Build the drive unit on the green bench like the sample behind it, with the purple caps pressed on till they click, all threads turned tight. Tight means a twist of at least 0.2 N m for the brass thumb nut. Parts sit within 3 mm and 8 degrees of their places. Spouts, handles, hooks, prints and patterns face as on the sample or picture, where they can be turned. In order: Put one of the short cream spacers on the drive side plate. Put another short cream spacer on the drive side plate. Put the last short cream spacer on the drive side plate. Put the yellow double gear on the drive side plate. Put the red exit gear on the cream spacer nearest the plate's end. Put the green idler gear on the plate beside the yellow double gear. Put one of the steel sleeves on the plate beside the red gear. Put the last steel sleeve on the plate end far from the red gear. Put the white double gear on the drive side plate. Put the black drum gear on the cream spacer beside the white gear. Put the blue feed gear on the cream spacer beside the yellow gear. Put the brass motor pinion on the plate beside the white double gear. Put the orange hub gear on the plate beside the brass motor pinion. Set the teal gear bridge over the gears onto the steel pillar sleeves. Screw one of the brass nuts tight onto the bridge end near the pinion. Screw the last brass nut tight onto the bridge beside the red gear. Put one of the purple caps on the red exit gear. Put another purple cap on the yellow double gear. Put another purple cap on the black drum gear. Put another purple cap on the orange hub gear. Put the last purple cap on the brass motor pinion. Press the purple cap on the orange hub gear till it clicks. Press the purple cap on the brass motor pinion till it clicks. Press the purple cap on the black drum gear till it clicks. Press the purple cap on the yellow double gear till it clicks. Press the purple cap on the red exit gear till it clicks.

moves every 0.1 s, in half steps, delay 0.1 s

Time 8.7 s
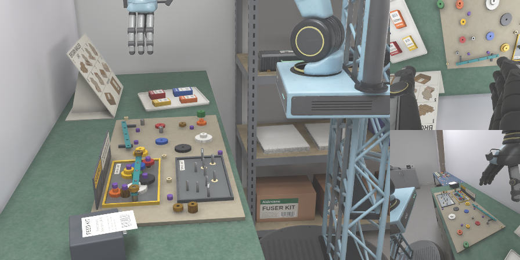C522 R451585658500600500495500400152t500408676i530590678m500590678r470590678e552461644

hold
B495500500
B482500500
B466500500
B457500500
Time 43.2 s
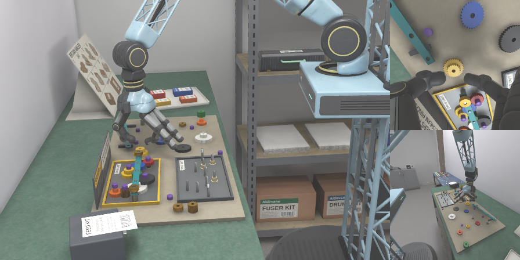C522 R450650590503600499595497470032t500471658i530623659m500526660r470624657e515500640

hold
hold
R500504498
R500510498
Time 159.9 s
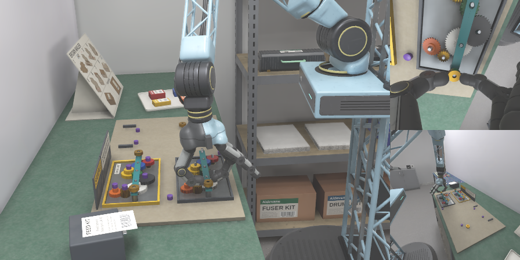C522 R503648520508600501598491517018t500477658i530618663m500518660r470618662e518498599

R500500500500606498500i500492505r500493505
R500500500500606498500i500494504r500493505
R500500500502606500500
R500500500502606500500i500497502r500496502
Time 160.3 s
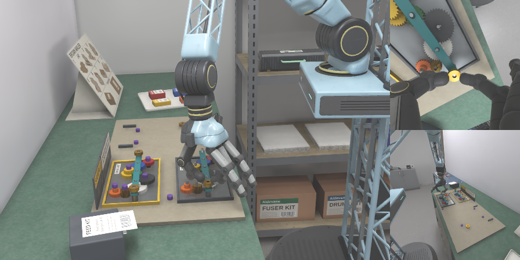C522 R503648520507600494581491442018t500477658i530608669m500518661r470609669e526491594

R500500500500606500500
R500500500500604500500
R500500500502604500500
R500500500502606500500
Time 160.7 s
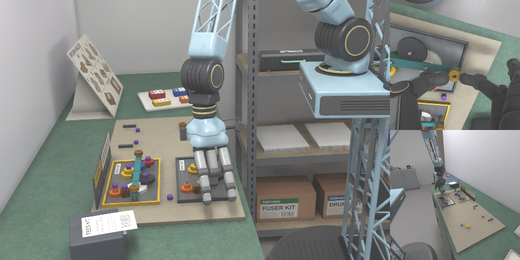C522 R503648520502600491517491402018t500477658i530606671m500518661r470605671e536486584

R500500500502606500500
R500500500500606500500
R500500500500606502500
R500500500502606502500
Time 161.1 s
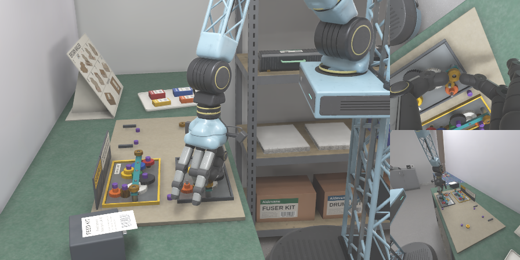C522 R503648520496600493442491419018t500477658i530606671m500518661r470605671e548483572

R500500500502606500500
R500500500502606500500
R500500500502604502500
R500502500502604502500
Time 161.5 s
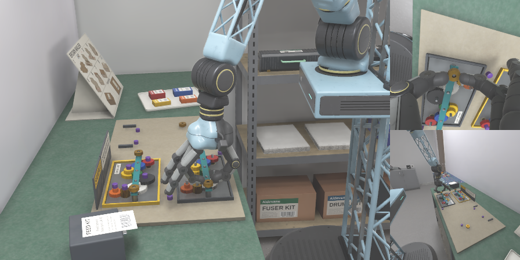C522 R503648520492600498402492484018t500477658i530606671m500518661r470605671e560483559

R500502500500606502500
R500500500500606502500
R500500500502606502500
R500502500502606500500
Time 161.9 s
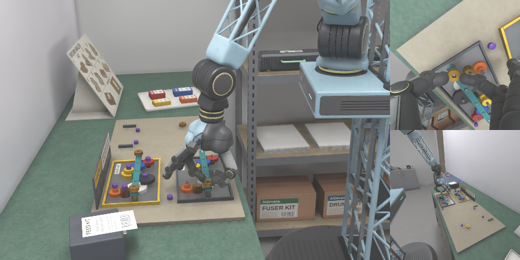C522 R503648520493600505419492558018t500477658i530606671m500518661r470605671e570487547

R500502500500606500500e537532446
R500502502500606502500
R500502500502606502500
R500502500502604500500
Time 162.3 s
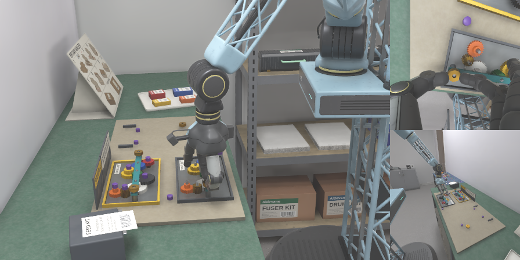C522 R503648520498600508484492598018t500477658i530606671m500518661r470605671e578493536

R500502500500592500500
R500502500500572500500
R500502500500546500500
hold
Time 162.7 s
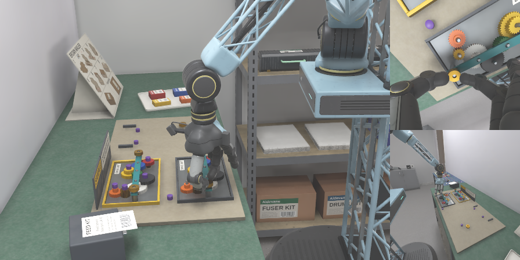C522 R504648520504600508548491587018t500477658i530606671m500518661r470605671e582499530

hold
Rm500494497
R500500500500494500500t500501500m500497499
R502500500500488500500t500499500m500500501
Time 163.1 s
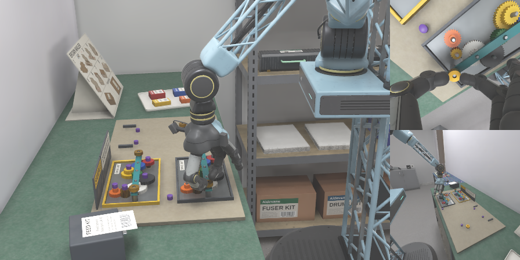C522 R504648520505600507556491582018t500477658i530606671m500519661r470605671e582500529

R502500500500470500500m500501500
R500500502500450500500
R500500502500424498500t500498500m500502500
R500500502500402498500t500496500i500509494m500505499r500509495
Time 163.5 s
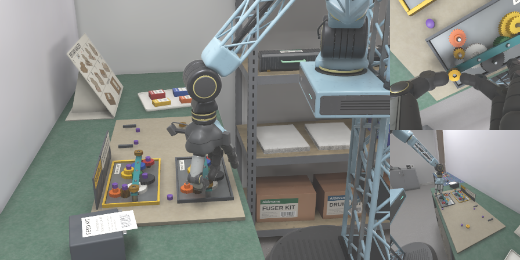C522 R504648520503600508538491592019t500477658i530606671m500519661r470605671e581498531

R500500500500394500500t500498500i500514491m500504499r500513491
R500498500500392500500i500515489r500514490
R500498502500392500500i500510492r500511492
R500500502500394500500i500506495r500507494
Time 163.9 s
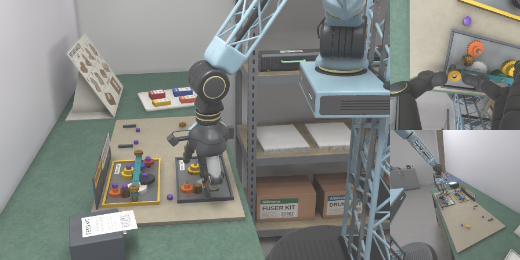C522 R503648520497600508465491593026t500474658i530618663m500523660r470617663e576492539

R500500500500394498500i500504497r500503497
R500500500500394498500r500503497e461478550
R500498500498394498500r500503497
R502498502498394498500r500503497
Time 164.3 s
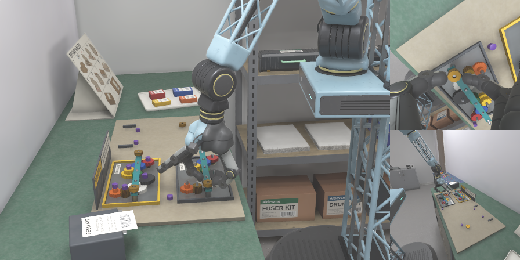C522 R503648520492600504409491540026t500474658i530624657m500523660r470620661e569486549

R500498502498394500500i500501499r500503497
R500500500500396500500r500503497
R500500500500398498500r500503497
R500500500500398498500i500502498
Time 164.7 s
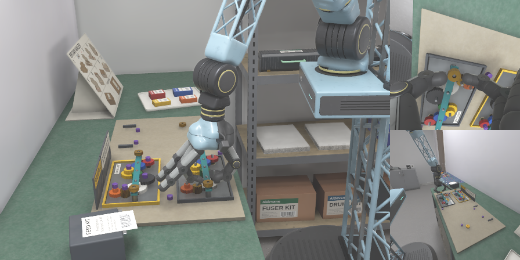C522 R503648520491600497407491464026t500474658i530623658m500523660r470619662e558483561

R498500502498398498500r500507494
R500500502498400498500
R500500502498400498500r500508493
R500500500500398498500r500503497
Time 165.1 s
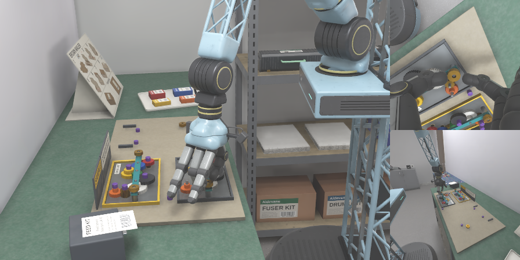C522 R503648520496600492458491410026t500474658i530623659m500523660r470622660e546483574

R500500500500398498500e447516551
R500500502498398498500
R500500502498396498500
R500500502498394500500
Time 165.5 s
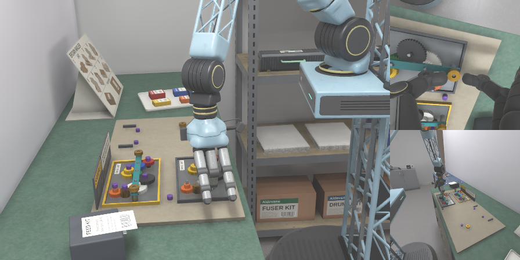C522 R503648520503600492531492405026t500474658i530623659m500523660r470625657e535486585

R502502500498392500500
R500500498500394500500
R498500500500394500500
R500502500500394500500
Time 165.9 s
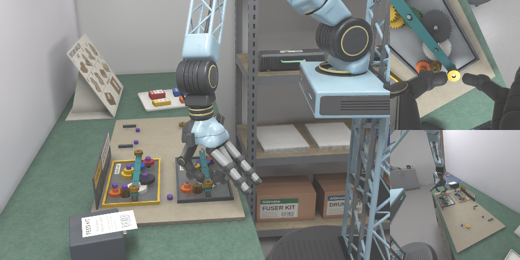C522 R503648520507600496589492456026t500474658i530623659m500523660r470625657e524493594

R500500500500394500500
R502500500500394500500
R502500500500392500500
R500500502500400500500
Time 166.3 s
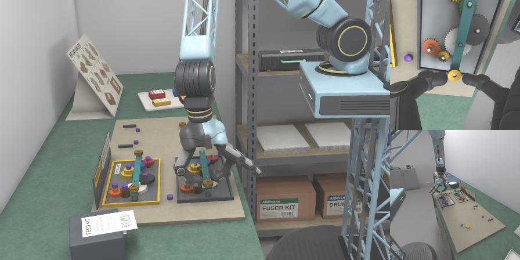C522 R503648520508600503594492533026t500474658i530623659m500523660r470625657e516500600

R500500502500418500500
R500500500500442500500
R500500500500472500500
R500500500
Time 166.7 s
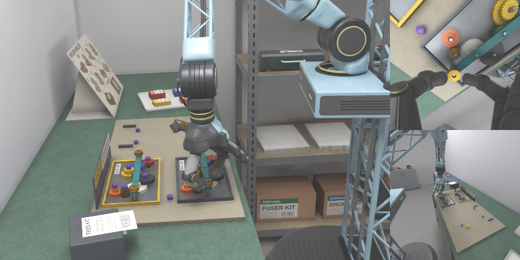C522 R503648521505600507558491581026t500474658i530623659m500523660r470625657e511505603

hold
hold
R500500500500504500500t500503500i500502498m500497500
R500502500500508500500t500505500m500495500
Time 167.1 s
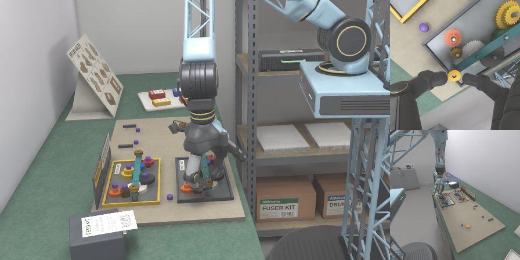C522 R503648521505600508556491583026t500474658i530623659m500523660r470625657e511505603

R500500500500512500500m500495500
R500500500500516500500t500504500m500495500
R500500502500530500500t500498500m500495500
R500500502500550500500t500500499i500502498m500497498r500499501
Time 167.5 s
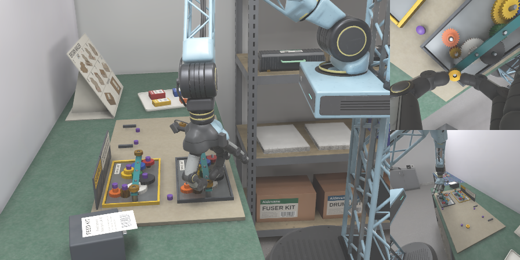C522 R503648520505600507564491576018t500478658i530622660m500519661r470625657e512505603

R500500502500576500500t500501498i500499501m500496497r500493506
R500500500500596500500i500496503
R500500500500604500500t500503499i500495504m500495498r500492506
R500500500500606500500i500495504r500492506
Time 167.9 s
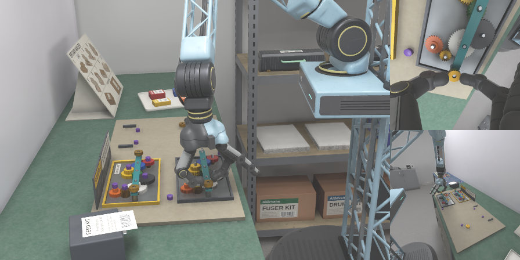C522 R503648520508600503596492528018t500477657i530619662m500518660r470619662e515500600

R500500500500606498500i500494504r500492506
R500500500500606498500r500492505
R500500500500606500500i500496502r500493504
R500500500500606500500i500495503r500495503
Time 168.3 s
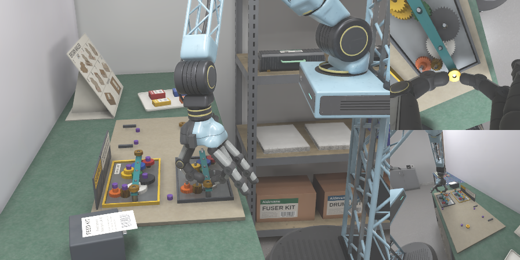C522 R503648520508600496587491452018t500477658i530612667m500518660r470609669e523494596

R500500500502606500500i500494504
R500500500502606500500
R500500500500606500500
R500500500500606500500
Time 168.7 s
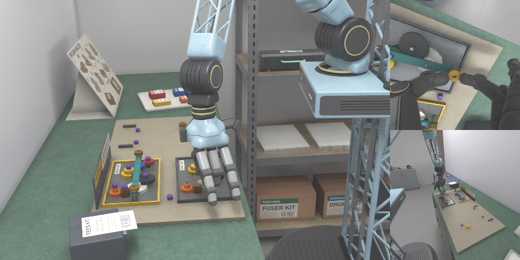C522 R503648520502600492527491404018t500477658i530606671m500518661r470606671e533487587

R500500500502606500500
R500500500502606500500
R500500500502606502500
R500500500502606502500
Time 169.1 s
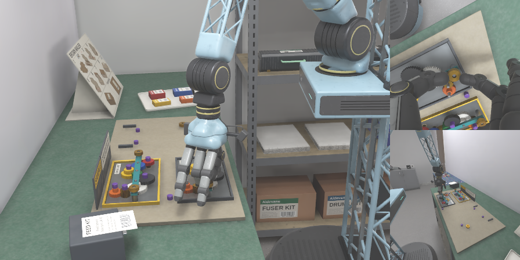C522 R503648520496600492451491413018t500477658i530606671m500518661r470606671e544483575

R500500500500606500500
R500500500500606500500
R500500500502606502500
R500500500502606502500
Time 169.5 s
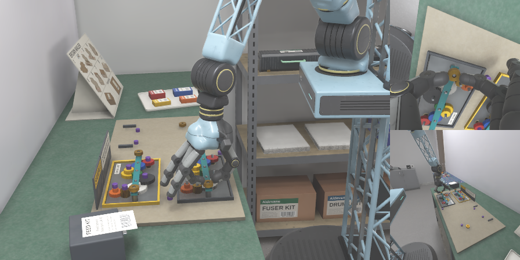C522 R503648520492600497404492474018t500477658i530605671m500518661r470606671e556483563

R500500500502606502500e558518433
R500502500500606502500
R500502500500604502500
R500502500500604500500
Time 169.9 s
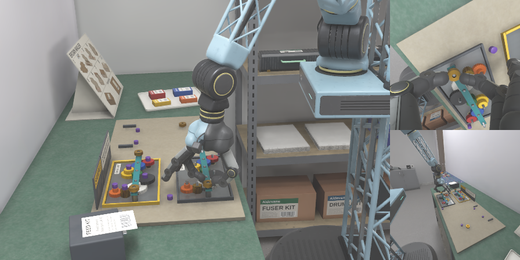C522 R503648520492600504414491550018t500477658i530605671m500518661r470606671e568486549

R500502500502606500500
R500502500502606500500
R500502500502606500500
R500502500500606500500
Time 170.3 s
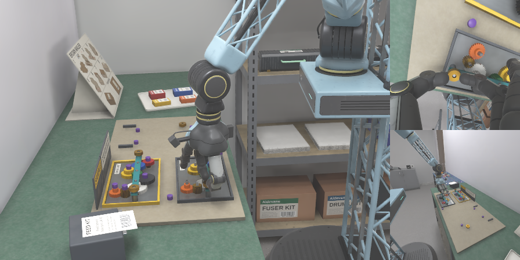C522 R503648520498600508474492596018t500477658i530605671m500518661r470606671e576492539

R500502500500606502500e529534458
R502502500500594502500
R502502500502572500500
R502502500500544498500
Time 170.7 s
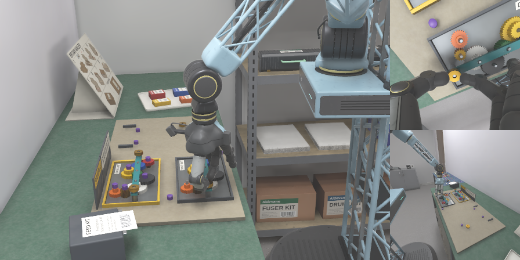C522 R504648520503600507544492589018t500478658i530605671m500519661r470606671e582498531

R500502502500518500500
R500500502500504500500
hold
hold
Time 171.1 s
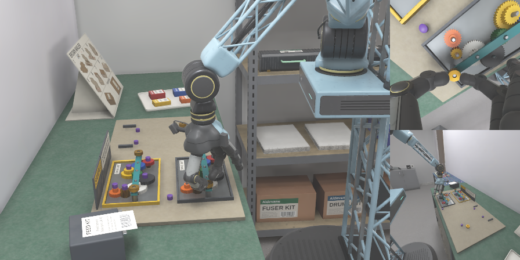C522 R504648520505600507556492582018t500478658i530605671m500519661r470606671e582500529

R500500500500496500500t500501500m500498499
R500500500500494500500t500499500m500501500
R500500500500480500500
R500500502500460500500m500501500
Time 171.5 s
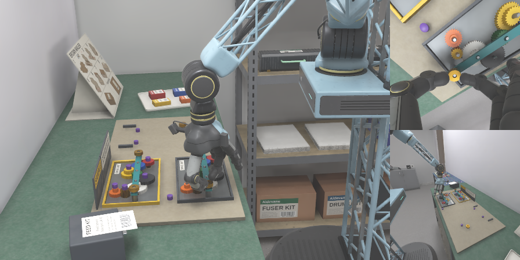C522 R504648520505600507553492584018t500477658i530605671m500519661r470606671e582499529

R502500502500434500500t500498500m500501500
R502498500500410500500t500496500i500505497m500504500r500505497
R502498500500398498500t500497500i500508495r500508495
R500500500500394498500t500499500i500512491m500503499r500512492
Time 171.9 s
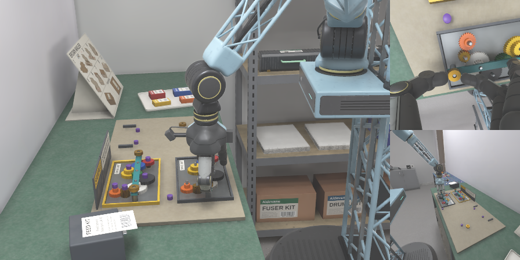C522 R504648520500600508502492600023t500475658i530608670m500521661r470608669e580496533

R498500502500394500500i500512491r500512491
R500498500500394500500i500510492r500510492
R500498500500394500500i500507494
R500500500500394500500r500504497e465476546
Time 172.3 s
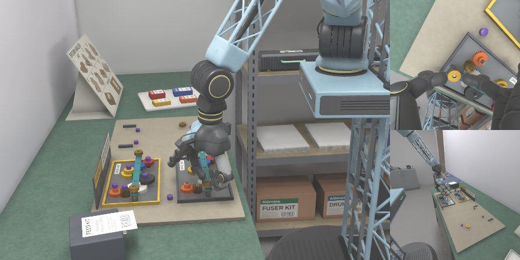C522 R503648520494600507431491572026t500474658i530621660m500523660r470622660e573489542

R500500500500394498500r500502498
R502500502500396498500i500502499
R500498502498396498500
R500498500498394498500
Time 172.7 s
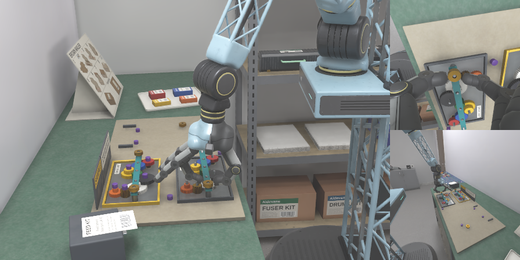C522 R503648520491600501400491502026t500474658i530625657m500523660r470624657e565485553

R500500500498394498500
R500500502498396500500
R500500502498396500500
R500500500500394498500
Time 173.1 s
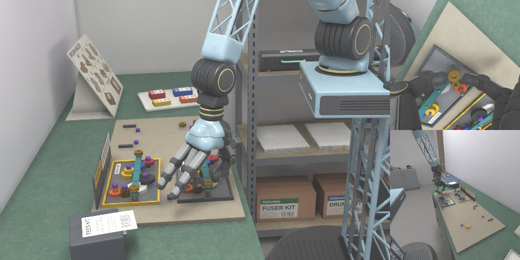C522 R503648520493600494428491431026t500474658i530625657m500523660r470624657e553482566

R500500500500394498500
R500500502498394498500
R500500502498396498500e445516557
R498500502500396498500
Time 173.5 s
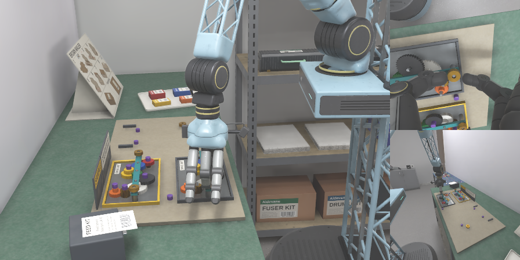C522 R503648520499600491499491400026t500474658i530625657m500523660r470624657e541484579

R502502500500394498500
R500500502498394500500
R500500502498394500500
R500500500500396500500
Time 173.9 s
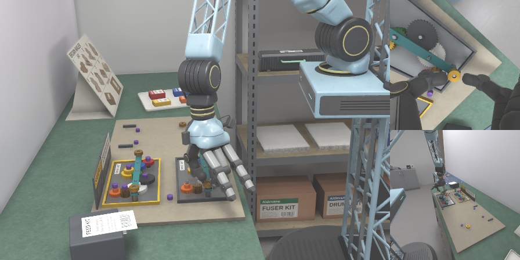C522 R503648520506600494570492429026t500474658i530625657m500523660r470624657e530489589

R500502500500396498500
R500500500500394498500
R500500500500394500500
R502500500498402500500
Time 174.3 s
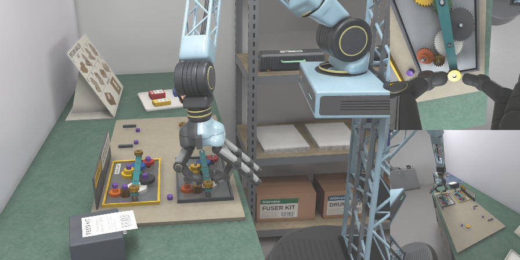C522 R503648520509600500600491499026t500474658i530625657m500523660r470624657e520496597

R502502500498422500500
R500500500500446500500
R500500500500474500500
hold
